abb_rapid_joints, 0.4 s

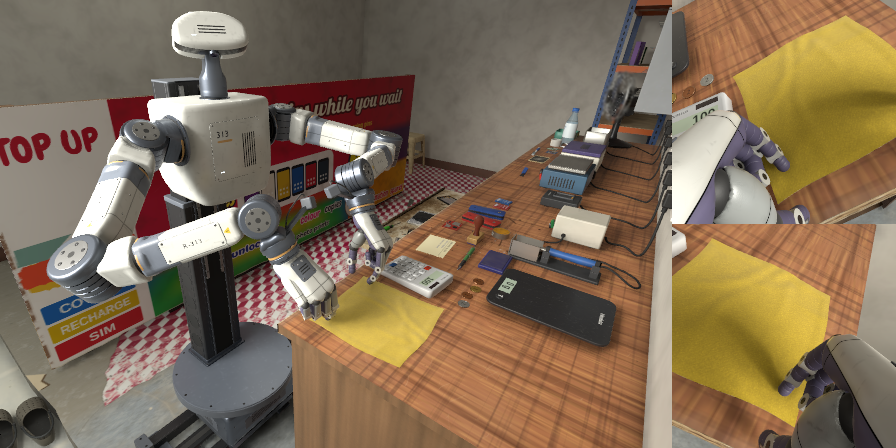R joints 52 44 -47 105 55 -80 52, 578 -178 154, -14 26 -96, 99 0 -14, 21, tips 15 22 124, 15 72 125, 6 43 75, -10 40 66, -21 39 60. L joints 80 24 -85 98 56 -72 83, 572 -21 155, -13 -26 -96, -99 0 14, 21, tips 15 -22 124, 15 -72 125, 6 -44 74, -10 -40 66, -21 -39 60. Torso joints 646. Base. Camera 974 -635 622, -56 71 -43, 78 62 2
T_ROB_R: MoveAbsJ [52.4,44.4,-47.1,105.2,54.9,-80.0,51.7], vmax, fine, tool0;
T_ROB_R: g_MoveTo 20.9;
T_ROB_R: Set_thumb [14.8,21.6,124.2];
T_ROB_R: Set_index [15.2,71.7,125.5];
T_ROB_R: Set_middle [6.2,43.3,74.7];
T_ROB_R: Set_ring [-9.6,40.3,66.3];
T_ROB_R: Set_little [-21.3,39.2,59.9];
T_ROB_L: MoveAbsJ [80.2,24.0,-85.2,98.1,55.6,-72.3,83.2], vmax, fine, tool0;
T_ROB_L: g_MoveTo 20.6;
T_ROB_L: Set_thumb [15.2,-22.2,124.4];
T_ROB_L: Set_index [15.3,-71.9,125.2];
T_ROB_L: Set_middle [6.2,-43.6,74.2];
T_ROB_L: Set_ring [-9.8,-40.1,65.9];
T_ROB_L: Set_little [-21.3,-39.1,59.5];
Set_torso [645.9];
Set_base [0.0,0.0,0.0];

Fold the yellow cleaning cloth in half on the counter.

T_ROB_R: MoveAbsJ [51.3,44.2,-47.5,104.4,54.1,-78.7,51.3], vmax, fine, tool0;
T_ROB_R: g_MoveTo 21.3;
T_ROB_R: Set_thumb [14.6,21.3,124.7];
T_ROB_R: Set_index [15.0,72.0,125.5];
T_ROB_R: Set_middle [6.1,43.3,74.8];
T_ROB_R: Set_ring [-9.6,40.2,66.4];
T_ROB_R: Set_little [-20.8,39.4,59.6];
T_ROB_L: MoveAbsJ [79.1,23.8,-85.5,97.2,55.0,-71.3,83.0], vmax, fine, tool0;
T_ROB_L: g_MoveTo 20.7;
T_ROB_L: Set_thumb [15.3,-22.3,124.4];
T_ROB_L: Set_index [15.4,-72.0,125.3];
T_ROB_L: Set_middle [6.1,-43.2,74.2];
T_ROB_L: Set_ring [-9.9,-40.2,66.4];
T_ROB_L: Set_little [-20.7,-39.1,59.6];
Set_base [0.0,0.2,0.0];
